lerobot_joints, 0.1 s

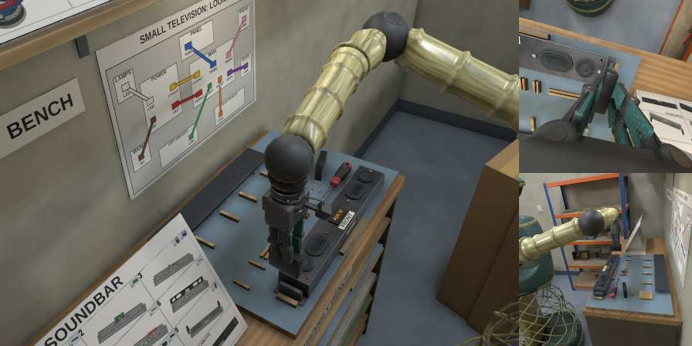R joints 108 23 78 99 106 83 -81, 706 59 164, 0 -1 -100, 42 91 -1, 20. Torso joints 570. Base. Camera 631 727 897, 15 -77 -62, -98 -18 -1
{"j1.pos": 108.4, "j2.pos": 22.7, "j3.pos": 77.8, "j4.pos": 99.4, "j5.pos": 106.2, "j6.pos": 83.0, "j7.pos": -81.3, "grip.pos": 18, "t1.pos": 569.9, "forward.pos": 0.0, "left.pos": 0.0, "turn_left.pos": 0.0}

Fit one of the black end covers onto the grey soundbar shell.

{"j1.pos": 107.4, "j2.pos": 22.1, "j3.pos": 77.6, "j4.pos": 99.9, "j5.pos": 105.1, "j6.pos": 81.8, "j7.pos": -83.3, "grip.pos": 10, "t1.pos": 569.9, "forward.pos": 0.1, "left.pos": 0.0, "turn_left.pos": 0.0}
